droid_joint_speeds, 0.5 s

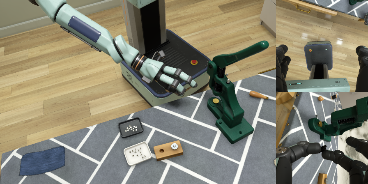R joints 83 69 58 112 -56 -6 -22, 649 -386 79, 82 40 -41, 48 -10 87, 28, tips 0 -14 159, 15 64 173, -15 10 160. L joints -45 38 -8 81 -37 88 107, 525 -86 381, 0 0 -100, 0 -100 0, 152, tips 0 92 177, 15 -91 178, -15 -91 178. Torso joints 519. Camera 1073 -784 811, -56 28 -78, 57 81 -11

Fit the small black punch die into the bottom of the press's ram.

[0.00, 0.22, -0.17, 0.22, 0.54, -0.90, 0.13, 0.92, 0.000, 0.000, 0.000, 0.000, 0.000, 0.000, 0.000, 0.000, 0.000, 0.00, 0.00, 0.00, 0.00, 0.00, 0.00, 0.00, 0.00, 0.000, 0.000, 0.000, 0.000, 0.000, 0.000, 0.000, 0.000, 0.000, -0.001]
